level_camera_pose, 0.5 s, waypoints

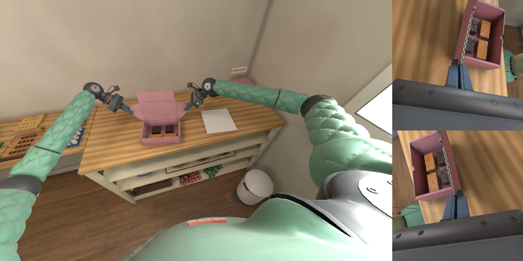R -63 550 654, -67 74 -5, -4 3 100, 2. L -405 550 624, 66 75 6, 12 -3 -99, 2. Base. Head -15 49. Camera 712, 0 76 65, 100 0 0
R484637413433574495496503600002 L399637406566575506512497401002 B500500500 E500500

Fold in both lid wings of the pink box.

R483637407437575520532502595000 L401637400559575530547499412000 E501500
